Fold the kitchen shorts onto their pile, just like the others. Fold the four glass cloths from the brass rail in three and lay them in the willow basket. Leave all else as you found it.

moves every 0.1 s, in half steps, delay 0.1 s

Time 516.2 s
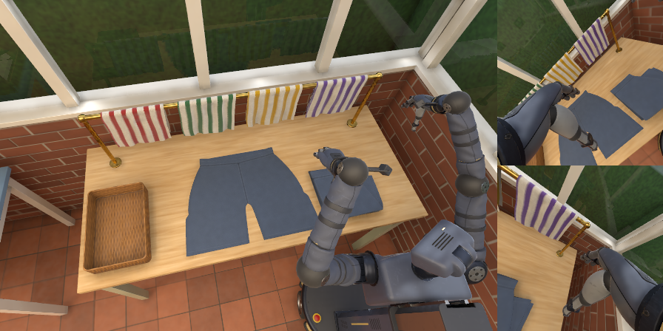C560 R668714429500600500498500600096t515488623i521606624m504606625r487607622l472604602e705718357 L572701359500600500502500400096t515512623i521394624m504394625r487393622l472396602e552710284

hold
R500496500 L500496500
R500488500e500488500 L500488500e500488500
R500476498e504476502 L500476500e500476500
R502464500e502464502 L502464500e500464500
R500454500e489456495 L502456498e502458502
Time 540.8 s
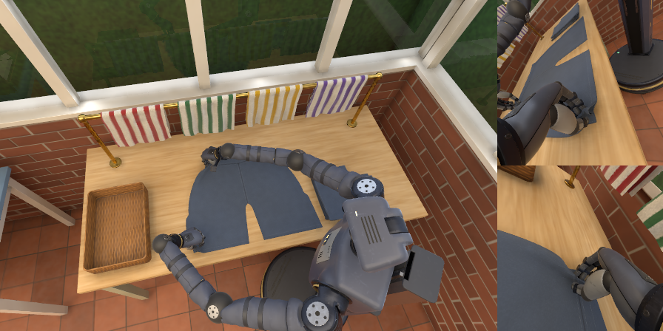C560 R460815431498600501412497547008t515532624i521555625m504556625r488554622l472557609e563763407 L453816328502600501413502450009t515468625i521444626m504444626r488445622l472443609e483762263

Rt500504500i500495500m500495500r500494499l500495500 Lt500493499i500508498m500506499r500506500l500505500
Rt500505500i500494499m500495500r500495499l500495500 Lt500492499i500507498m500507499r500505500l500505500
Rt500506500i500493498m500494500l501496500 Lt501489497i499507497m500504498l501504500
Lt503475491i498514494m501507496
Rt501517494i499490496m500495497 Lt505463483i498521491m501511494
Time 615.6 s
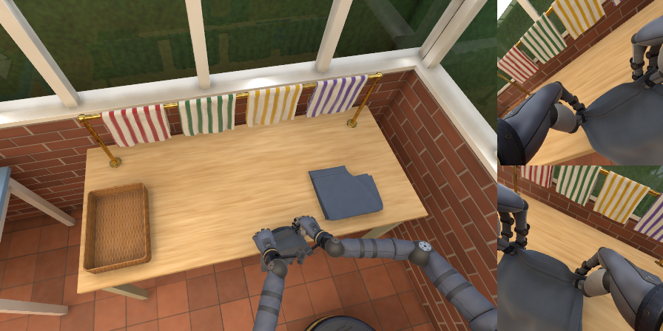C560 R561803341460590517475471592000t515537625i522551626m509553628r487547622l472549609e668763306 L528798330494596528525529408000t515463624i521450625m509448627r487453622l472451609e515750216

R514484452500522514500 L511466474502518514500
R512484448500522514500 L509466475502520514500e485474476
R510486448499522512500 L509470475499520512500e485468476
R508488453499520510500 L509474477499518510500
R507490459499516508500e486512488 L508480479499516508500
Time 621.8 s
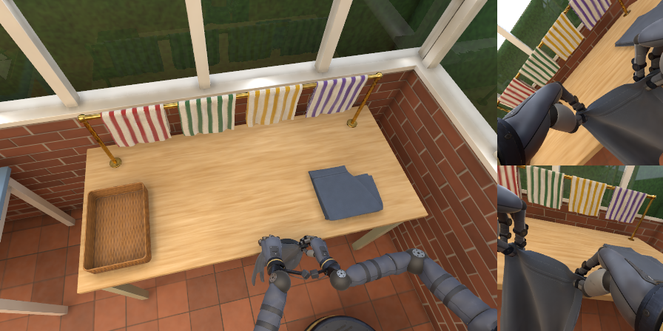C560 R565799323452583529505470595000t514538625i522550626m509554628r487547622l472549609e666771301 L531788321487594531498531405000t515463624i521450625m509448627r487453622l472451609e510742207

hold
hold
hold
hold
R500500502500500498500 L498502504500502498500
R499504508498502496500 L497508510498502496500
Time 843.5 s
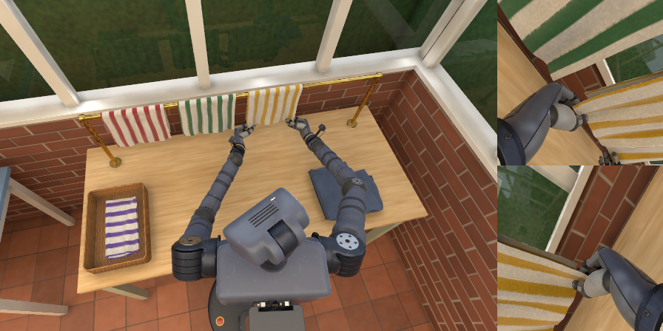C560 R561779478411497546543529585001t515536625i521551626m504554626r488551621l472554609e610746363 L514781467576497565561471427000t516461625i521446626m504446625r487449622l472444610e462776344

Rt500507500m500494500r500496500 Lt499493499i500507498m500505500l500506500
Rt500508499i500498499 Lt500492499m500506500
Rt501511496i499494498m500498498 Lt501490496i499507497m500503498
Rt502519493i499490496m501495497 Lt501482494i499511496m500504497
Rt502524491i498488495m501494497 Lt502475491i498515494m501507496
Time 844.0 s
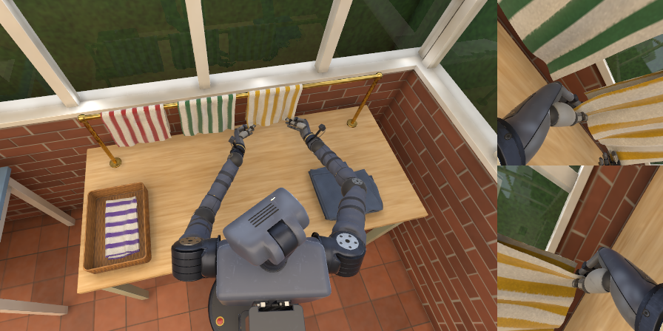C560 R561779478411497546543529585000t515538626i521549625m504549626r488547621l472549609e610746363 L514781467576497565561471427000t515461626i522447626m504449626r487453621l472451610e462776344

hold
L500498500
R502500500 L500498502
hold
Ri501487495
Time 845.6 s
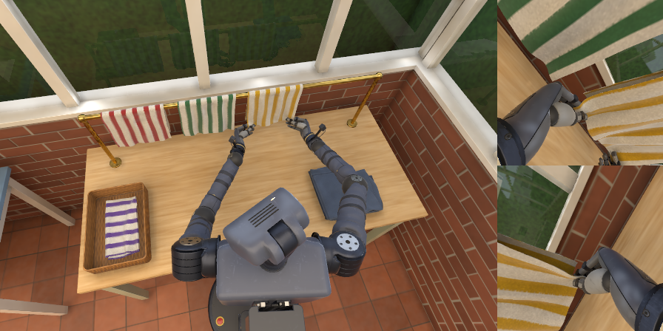C560 R562779478411497546543529585000t514539625i521549625m504548626r488547621l472549609e610742365 L514780467576497565561471427000t515460626i521447626m505450626r487453621l472451610e462776345

Re495478513
R500498496 L502498496
R503492488500498498500 L502490486500498502500
R509484473502496496500 L505482471498498504500
R511472458503492494500e559476475 L507470457499498506500
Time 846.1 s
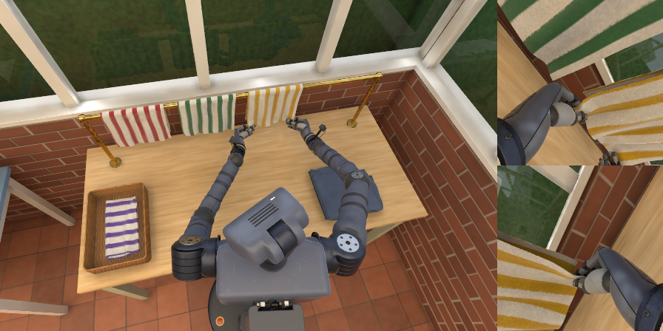C560 R563777474410498544542528586000t514539625i521549625m504548626r488547621l472549609e614738365 L514778463575499566563472428000t515460626i521447626m505450626r487453621l472451610e461777343

R514462446503490492500e571468467 L508460447501496508500
R515452438503488490500e576464461 L511450438501494510500
R514444436503488490500e573460457 L510442436499494512500e475510479
R513440442505488489500 L509438440499496512500e476504489
R510436448505488487500 L506434449499496512500e482498498
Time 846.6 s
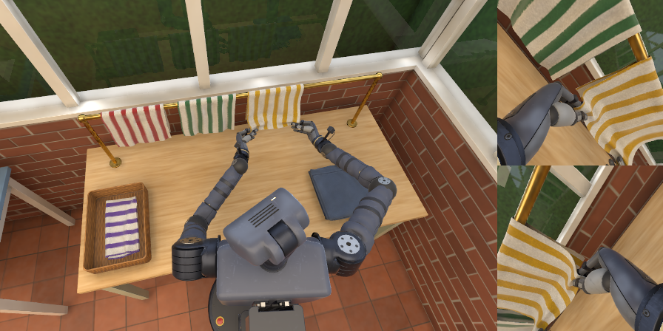C560 R566764458407506535536521591000t514539625i521550625m504548626r488547621l472549609e633728354 L517764447572506569569478431000t515459626i521447627m505450626r487453621l472451610e454781337

R507434457502490486500 L505430457497498512500e483490510
R508428463502494486500 L504424463497502512500e483482522
R504422465503496488500 L502420468498504514500e484476530
R502418468503496488500e531508458 L502418469498504514500e486472536
R500414470502496486500e526506465 L503414471495504513500e493466541
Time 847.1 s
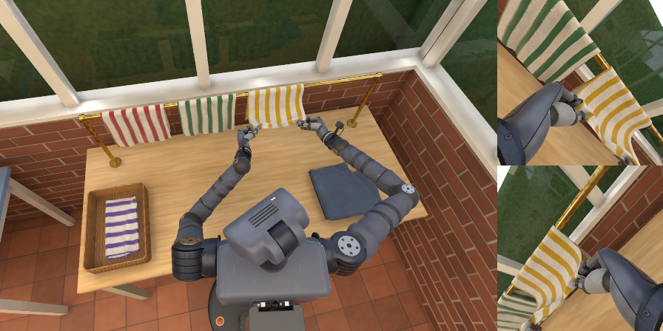C560 R568746450406516532534516593000t514539625i521550625m504548626r488547621l472549609e643723344 L517746438571516568570484430000t515459626i521446627m505450626r487453621l472451610e450776342

R500414470502496486500 L503414473495504513500e488454550
R499410472505496487500 L501412474496504515500e479440557
R499412472502496486500 L499412472496504515500e487438556
R498414470502496486500 L501412472495504513500e502442550
R500412470502496486500 L502412469495504513500e510442547
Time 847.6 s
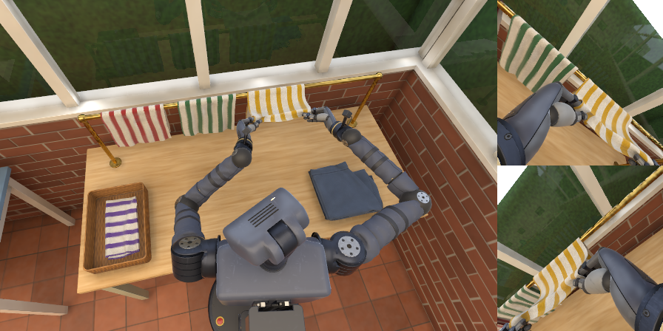C560 R568721441409529529533509594000t514540625i521550625m504548626r488547621l472549609e648716338 L518721430571529565569491429000t515459626i521446627m505450626r487453621l472451610e447762356

R502408468500496486500 L504408467496504515500e499420555
R502404466500494486500 L504404465494506515500e497404557
R502398464500494484500 L502398466492506513500e494388553
R501394462498494484500 L504394463492506513500e496376547
R501392460498494484500 L501392462494506515500e496368537
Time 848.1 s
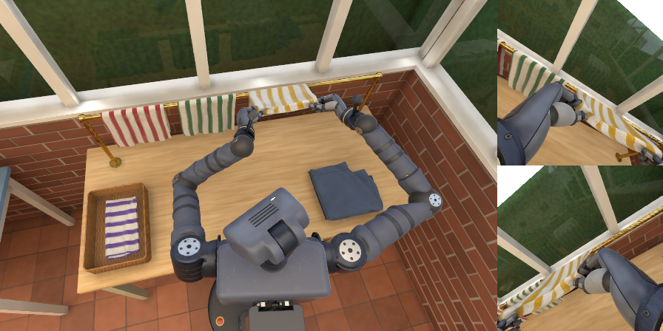C560 R569697432412540525530505595000t514540625i521550625m504548626r488547621l472549609e649706336 L519697421569540560567494426000t515459626i521446627m505450626r487453621l472451610e447735370

R501394462500494484500 L503394461494506515500e495368525
R500398464500494484500 L502398464492506513500e493368513
R498408464498494484500 L500408464492506513500e486370498
R496418466498494486500 L498418466492506515500e482378488
R494430468500494486500 L496430470494504515500e486394482
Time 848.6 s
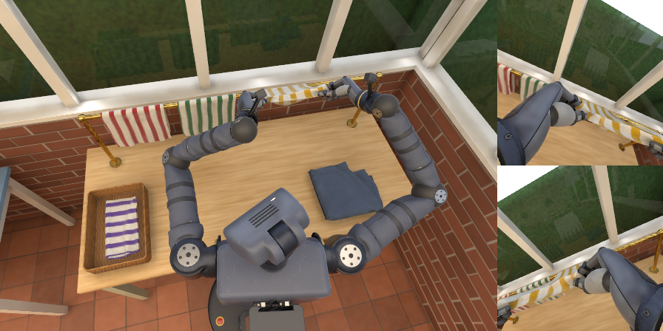C560 R569672422418553520525502597000t514540625i521550625m504547626r488547621l472549609e645695339 L519672411566553553564498423000t515459626i521446627m505450626r487453621l472451610e444701372

R493446473500494484500 L497446474493506513500e487416479
R491470477498494484500 L491468477493506513500e481440478
R484496482499496488500 L483494480493504509500e471462479
R474526483499498492500 L474522483495502507500e453482479
R462558482499498494500 L462552482497502506500e428498472
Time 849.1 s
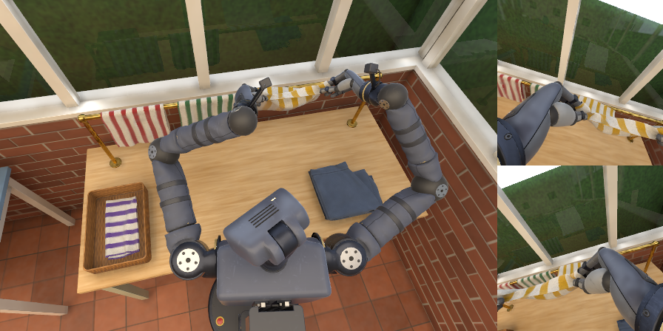C560 R565669415424563516521500598000t514540625i521550625m504547626r488547621l472549609e643689340 L515668405562563547561500421000t515459626i521446627m505450626r487453621l472451610e437686367

R453578481499498494500 L453574481497502504500e409504461
R454588483499498494500 L453584481496502502500e417520464
R460586487500498496500 L458584487496502502500e437538475
R469584494 L467584494497502504500
R476582501500500498500 L474580501
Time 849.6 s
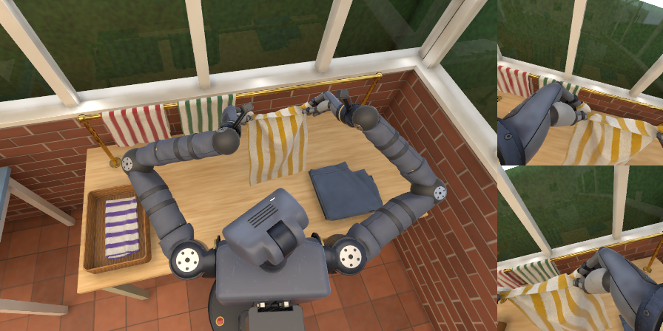C560 R554692412426566515520500598000t514540625i521550625m504547626r488547621l472549609e645696339 L504691401560566545560500420000t515459626i521446627m505450626r487453621l472451610e419693359

R479582507 L476580505
R479580509 L477578509
R481574510500500498500 L479572511
R485562512 L483562512498500502500e476532485
R491548511 L491548511
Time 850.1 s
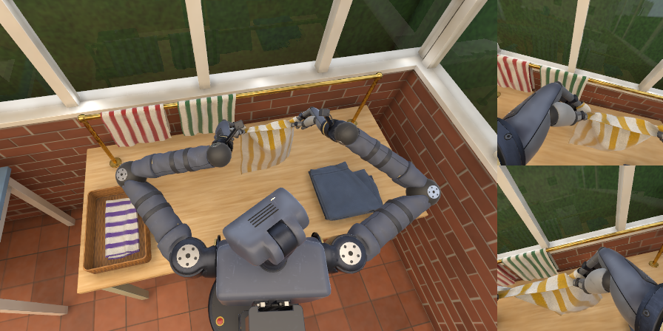C560 R549711415427567515520500598000t514540625i521550625m504547626r488547621l472549609e645702341 L499710404560567544559500420000t515459626i521446627m505450626r487453621l472451610e411706355

R497530508 L495530507
R500514504 L498514502
R500504500
hold
hold
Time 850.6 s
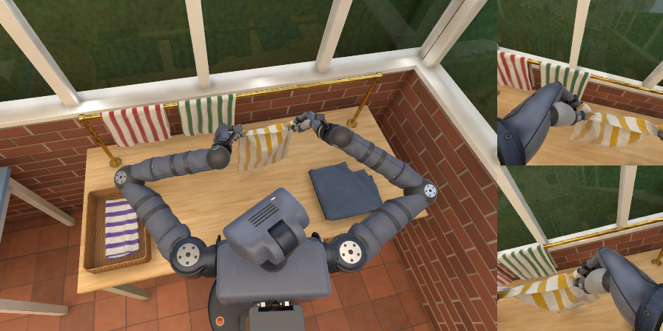C560 R548714416427567515520499598000t514540625i521550625m504547626r488547621l472549609e645704342 L498713405560567544559500420000t515459626i521446627m505450626r487453621l472451610e410708355

hold
hold
hold
hold
hold
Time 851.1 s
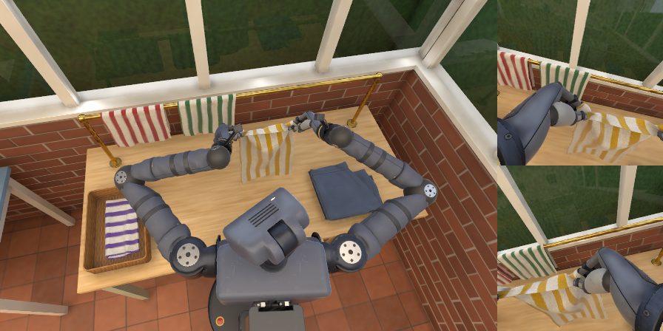C560 R548714416427567515520499598000t514540625i521550625m504547626r488547621l472549609e645704342 L498713405560567544559500420000t515459626i521446627m505450626r487453621l472451610e410708355

hold
hold
hold
hold
hold
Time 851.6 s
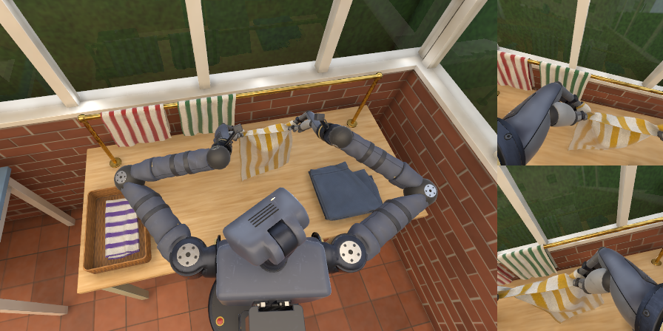C560 R548714416427567515520499598000t514540625i521550625m504547626r488547621l472549609e645704342 L498713405560567544559500420000t515459626i521446627m505450626r487453621l472451610e410708355

hold
hold
hold
hold
hold
hold
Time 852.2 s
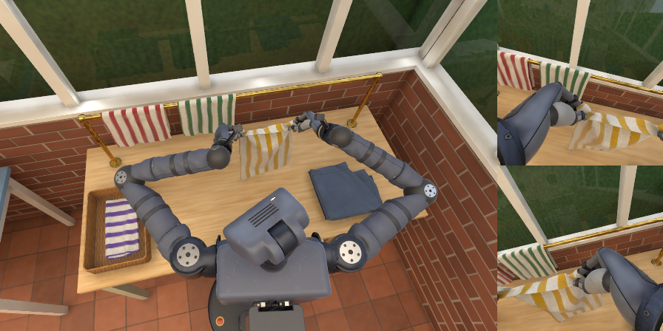C560 R548714416427567515520499598000t514540625i521550625m504547626r488547621l472549609e645704342 L498713405560567544559500420000t515459626i521446627m505450626r487453621l472451610e410708355

hold
hold
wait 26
L498502500
R499506506 L497506506
R497514512 L495514513
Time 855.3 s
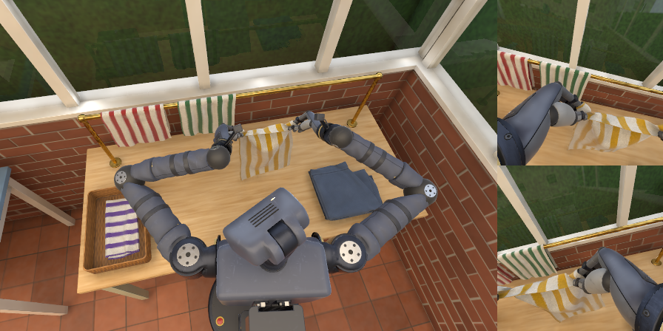C560 R548715416427567515520499598000t514540625i521550625m504547626r488547621l472549609e645704342 L498713405560567544559500420000t515459626i521446627m505450626r487453621l472451610e409709355

R497524523498500498500 L494524521
R495530529 L493532527
R492538535 L492538535
R491542539e486512520 L489542540
R491544541e483510522 L489544542
